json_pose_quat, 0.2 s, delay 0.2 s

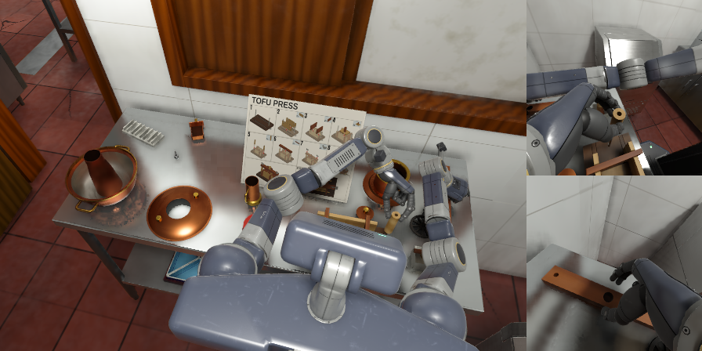R 720 -394 44, 34 -1 -94, -2 -100 0, 53, tips 15 13 124, 24 81 126, 7 81 125, -10 41 65, -21 39 59. L 437 -171 233, -68 -1 -73, -2 100 0, 18, tips 15 -31 124, 23 -63 125, 6 -63 125, -10 -43 56, -22 -42 51. Base. Camera -220 38 1179, 59 17 -79, 25 -97 -2
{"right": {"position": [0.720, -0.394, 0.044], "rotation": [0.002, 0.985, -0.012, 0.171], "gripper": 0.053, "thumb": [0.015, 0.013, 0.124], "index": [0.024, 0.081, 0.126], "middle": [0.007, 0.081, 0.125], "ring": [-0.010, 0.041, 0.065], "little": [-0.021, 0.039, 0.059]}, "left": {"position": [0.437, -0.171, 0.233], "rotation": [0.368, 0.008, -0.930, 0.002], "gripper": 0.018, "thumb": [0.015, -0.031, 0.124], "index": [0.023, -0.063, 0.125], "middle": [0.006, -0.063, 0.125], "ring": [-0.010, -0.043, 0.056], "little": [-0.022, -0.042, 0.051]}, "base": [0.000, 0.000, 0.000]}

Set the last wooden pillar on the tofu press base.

{"right": {"gripper": 0.052}, "left": {"position": [0.439, -0.169, 0.225], "rotation": [0.377, 0.007, -0.926, 0.004], "gripper": 0.003, "thumb": [0.016, -0.042, 0.121], "index": [0.022, -0.056, 0.123], "middle": [0.006, -0.058, 0.123], "little": [-0.021, -0.042, 0.051]}}
